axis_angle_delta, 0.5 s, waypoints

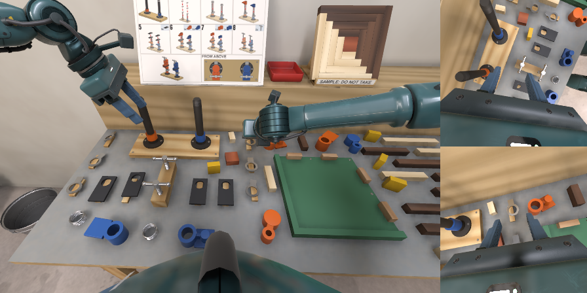R 567 -121 105, 68 -3 -73, -4 -100 0, 54. L 506 204 234, 14 -39 -91, -99 -13 -9, 53. Base. Head 0 44. Camera 112 0 488, 72 0 -69, 0 -100 0

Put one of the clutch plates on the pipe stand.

right position: 0.8 1.1 -1.7; rotation: 0.18 -0.77 -0.61 0.3
left position: 3.6 9.3 -5.9; rotation: -0.23 -0.07 0.97 33.0
base: 0.0 0.0 0.0
head: -0.2 0.0
